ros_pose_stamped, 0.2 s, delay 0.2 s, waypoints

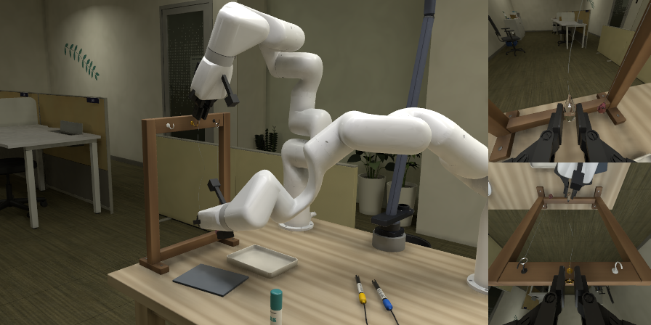R 488 -325 439, 3 -45 -89, 100 6 0, 13. L 491 -307 126, -18 -93 -32, -98 19 0, 18. Camera 1281 674 540, -68 -71 -19, -72 69 0
right_pose: {position: {x: 0.4884, y: -0.3251, z: 0.4388}, orientation: {x: 0.667, y: 0.707, z: -0.160, w: 0.171}}
right_gripper: {position: 0.0125}
left_pose: {position: {x: 0.4913, y: -0.3070, z: 0.1262}, orientation: {x: 0.515, y: -0.627, z: 0.370, w: 0.452}}
left_gripper: {position: 0.0184}

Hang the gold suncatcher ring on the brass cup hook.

right_pose: {position: {x: 0.4886, y: -0.3249, z: 0.4388}, orientation: {x: 0.667, y: 0.708, z: -0.158, w: 0.172}}
right_gripper: {position: 0.0093}
left_pose: {position: {x: 0.4915, y: -0.3096, z: 0.1222}, orientation: {x: 0.516, y: -0.626, z: 0.372, w: 0.452}}
left_gripper: {position: 0.0446}
